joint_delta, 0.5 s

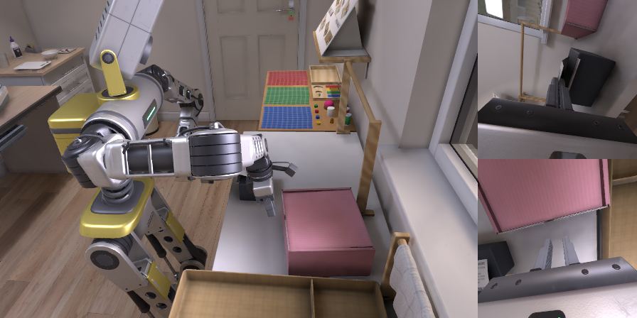R joints 106 20 -122 108 -96 60 88, 421 -61 149, 19 0 -98, 2 -100 1, 21. L joints 23 57 -110 120 -81 -94 29, 289 211 101, 100 -5 0, 0 0 -100, 0. Torso joints 434. Base. Camera 418 -803 810, -9 83 -55, 100 6 -6

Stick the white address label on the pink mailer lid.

L521511485527506497487505 B500500500
